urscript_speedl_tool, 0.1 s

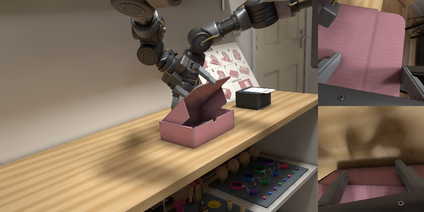R 57 326 1103, -28 95 -16, 66 31 68, 88. L 116 210 984, 72 69 11, 59 -53 -61, 110. Base. Camera 384, -2 25 97, 100 9 0

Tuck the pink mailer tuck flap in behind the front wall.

speedl(in_tool([-0.004, -0.002, 0.000, 0.01, -0.02, -0.05]), a=5) # right
rq_move(50) # right
speedl(in_tool([-0.032, -0.003, 0.047, 0.53, -0.01, 0.34]), a=5) # left
rq_move(1) # left
set_base([0.000, 0.000, 0.00])
